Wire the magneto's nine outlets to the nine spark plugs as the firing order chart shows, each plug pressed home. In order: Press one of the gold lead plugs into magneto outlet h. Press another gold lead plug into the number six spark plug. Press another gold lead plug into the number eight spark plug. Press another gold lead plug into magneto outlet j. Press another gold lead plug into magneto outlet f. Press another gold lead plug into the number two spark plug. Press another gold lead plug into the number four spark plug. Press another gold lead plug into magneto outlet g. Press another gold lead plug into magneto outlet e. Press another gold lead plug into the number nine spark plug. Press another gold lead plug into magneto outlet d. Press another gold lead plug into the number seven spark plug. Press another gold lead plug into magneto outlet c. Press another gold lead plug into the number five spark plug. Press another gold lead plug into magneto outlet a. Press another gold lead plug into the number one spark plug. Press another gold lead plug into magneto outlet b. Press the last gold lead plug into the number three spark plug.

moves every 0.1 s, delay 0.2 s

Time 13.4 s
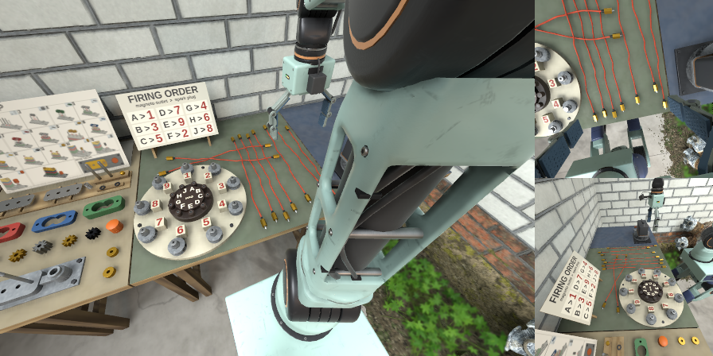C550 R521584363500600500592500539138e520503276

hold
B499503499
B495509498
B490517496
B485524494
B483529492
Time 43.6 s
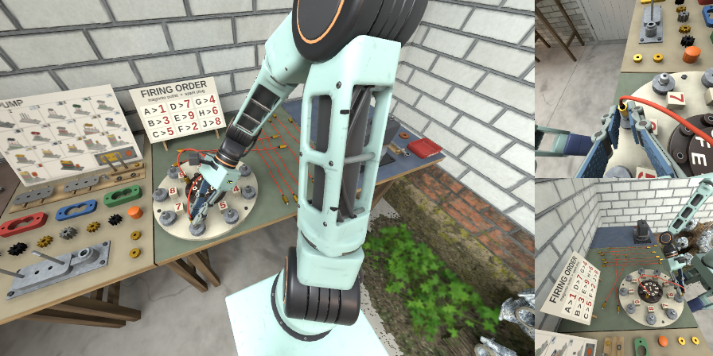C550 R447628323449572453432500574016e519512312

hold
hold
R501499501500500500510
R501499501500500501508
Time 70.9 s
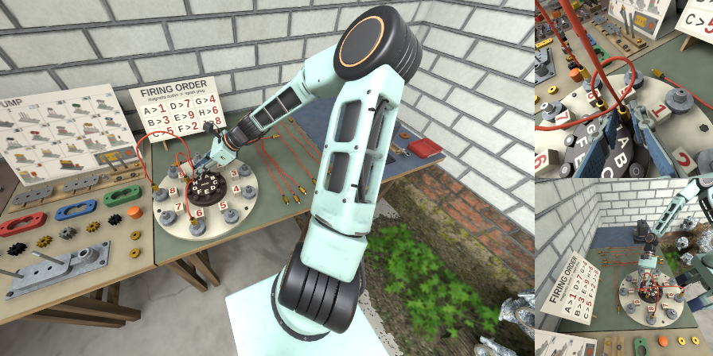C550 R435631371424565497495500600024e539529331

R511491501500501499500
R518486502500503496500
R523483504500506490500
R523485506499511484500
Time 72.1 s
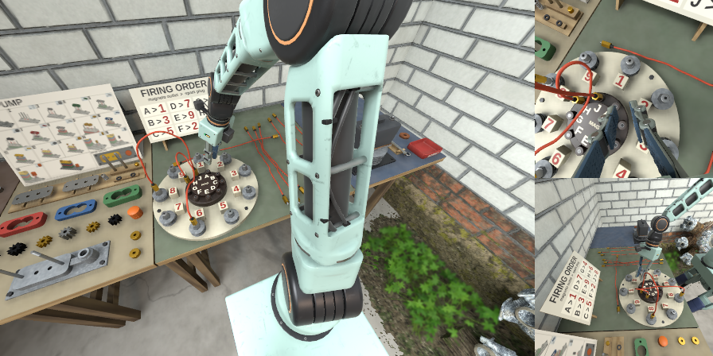C550 R449621379472595516551501586024e508510305

R496500510491529491500
R495500510490529493500
R494500509490529494500
R493501509489529494500
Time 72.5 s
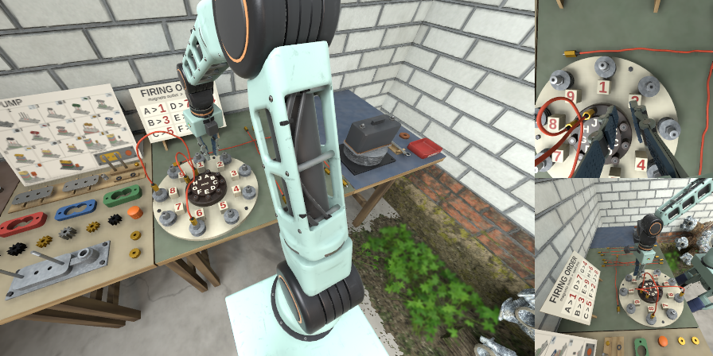C550 R447621383493599510582500557024e497516312

R491502509488528496500
R490502509487527498500
R488502508486527499500
R486503508486527500500
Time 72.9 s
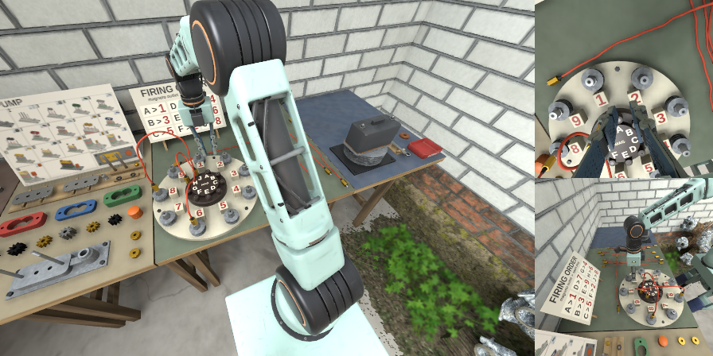C550 R444621387501600492599500517024e488527323

R484504508485526502500
R481504507485526504500
R477505507484526506500
R475506507484525507500
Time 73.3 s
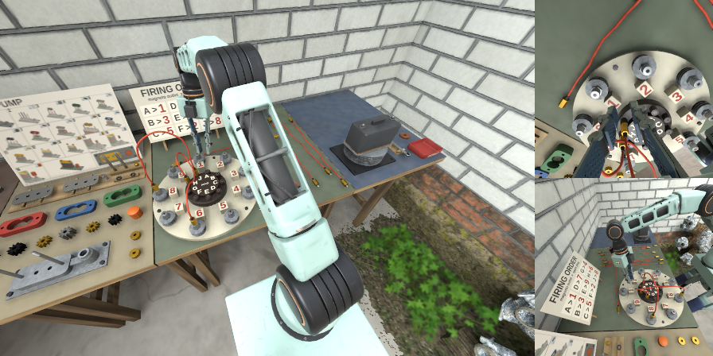C550 R438622391493595471597500477024e484543337

R474507507484524509500
R473508507485523511500
R473509509486522512500
R474512511488519512500
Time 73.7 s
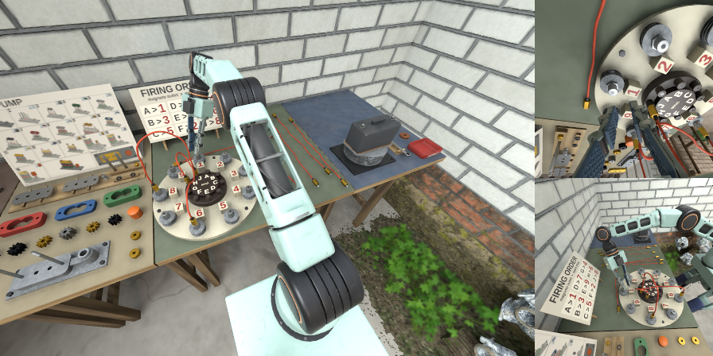C550 R426624393469584455582500442024e487559347

R476516513490515512500
R478519512492511510500
R481520510494507508500
R485520507496504506500
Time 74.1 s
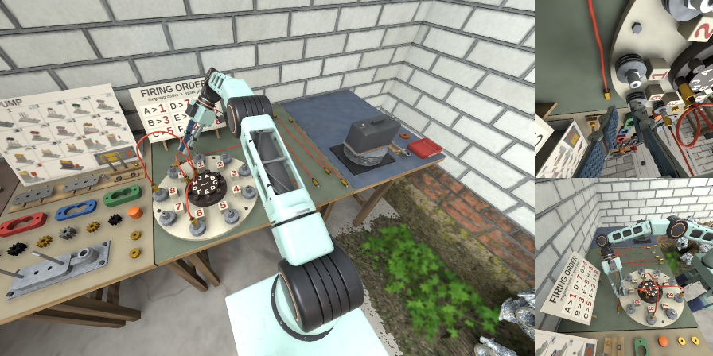C550 R416630398444568453565500424024e489571352

R490517503
R494512500500501501500
R497505500
hold
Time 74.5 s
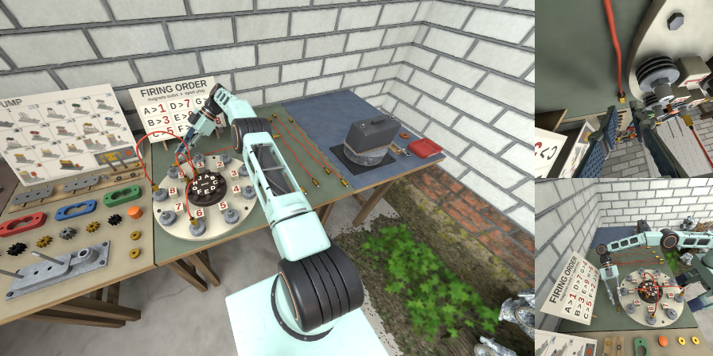C550 R410638400438562452561500421024e488582354

hold
hold
R503499500500506500500
R507498500500511500500
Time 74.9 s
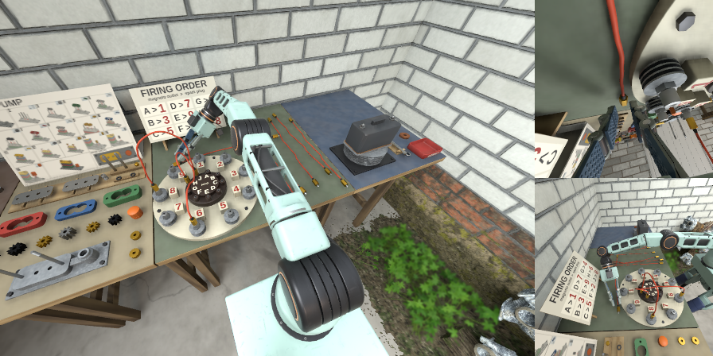C550 R410639401437562453560500420024e488582354

R510498499500512500500
R508503499500512500500
R500507497500509500500
R492509494
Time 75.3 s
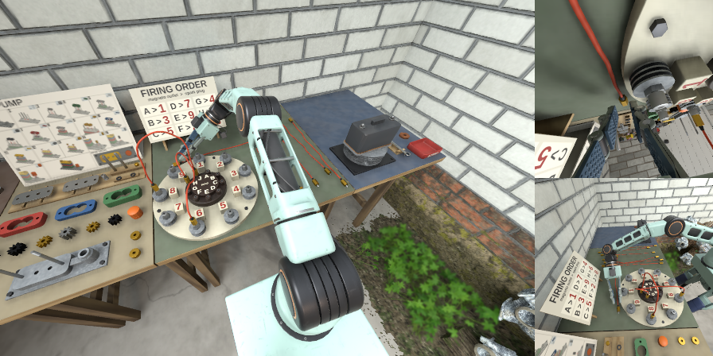C550 R413639400430561464545500411024e496563352

R488511493
R489510494
R491512495
R493514496
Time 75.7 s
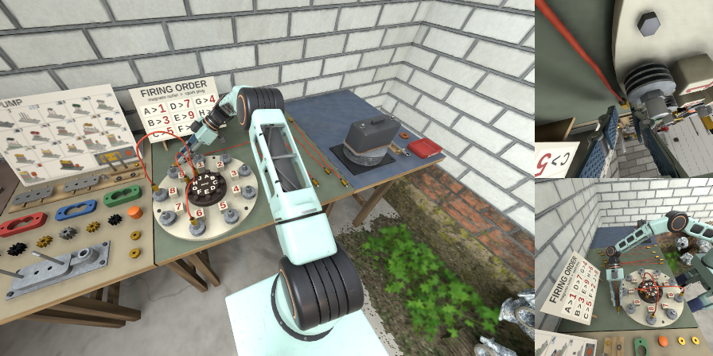C550 R409641399428561467542500409023e494562351

R497508498
hold
hold
R501503499500500499490
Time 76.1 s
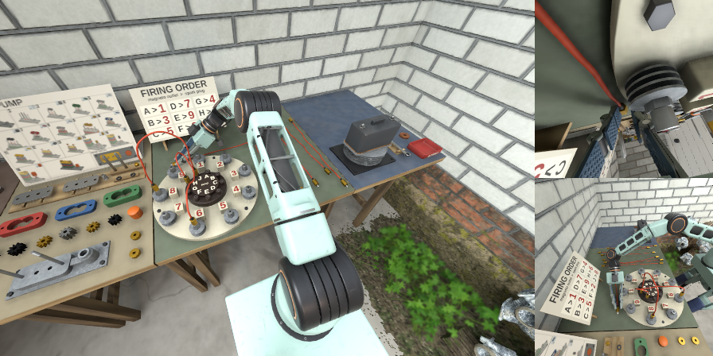C550 R407644398428561467542500409023e493563351

R501503499500499499490
R501503499500499500490
R501503498500500500491
R501502499500500499492
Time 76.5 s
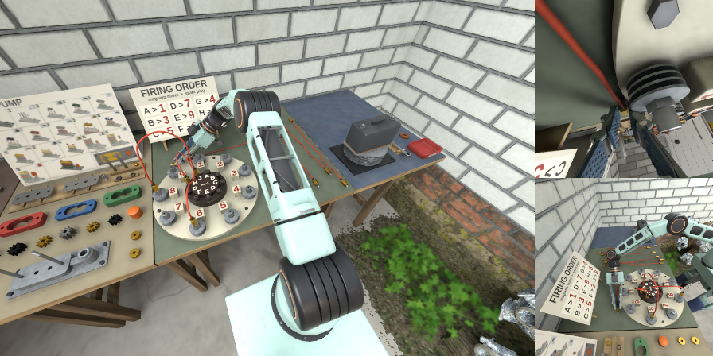C550 R407644398428561466543500410016e493563351

R501502499500499499492
hold
hold
hold
